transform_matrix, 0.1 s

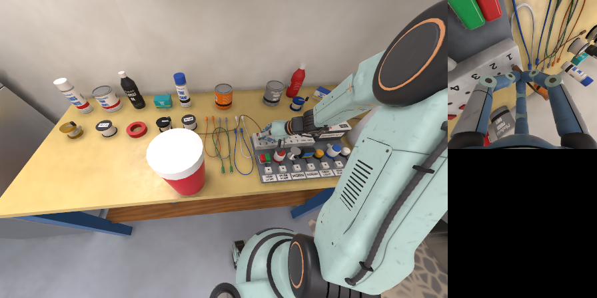R 492 -20 89, 46 46 -76, 54 54 65, 2, tips 0 -12 146, 8 0 143, -6 0 143. Base. Head -5 55. Camera 40 204 639, 57 -5 -82, -9 -100 0
matrix: -0.709 0.537 0.457 0.492 0.705 0.538 0.462 -0.020 0.002 0.649 -0.760 0.089; gripper: 0.002; thumb: 0.000 -0.012 0.146; index: 0.008 0.000 0.143; middle: -0.006 0.000 0.143
base: 0.000 0.000 0.000
head: -0.086 0.958

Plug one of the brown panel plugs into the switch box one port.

matrix: -0.709 0.538 0.456 0.492 0.705 0.539 0.461 -0.020 0.002 0.649 -0.761 0.084; gripper: 0.005; thumb: 0.000 -0.018 0.147; index: -0.006 -0.003 0.134; middle: 0.007 -0.004 0.135
